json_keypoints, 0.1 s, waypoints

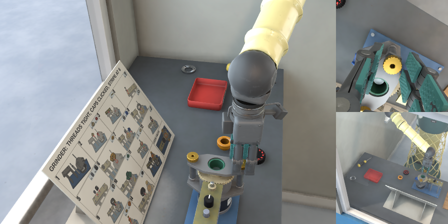R 763 29 173, 0 0 -100, -4 100 0, 37. Base. Camera 844 585 760, 11 -77 -63, -99 -11 -5
{"arm": {"points": [763.7, 28.8, 293.1, 764.4, 0.3, 173.1, 762.3, 57.5, 173.1]}, "base": [0.0, 0.0, 0.000]}

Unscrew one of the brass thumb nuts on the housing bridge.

{"arm": {"points": [763.6, 29.7, 292.2, 743.4, 9.8, 172.2, 783.5, 50.5, 172.3]}}
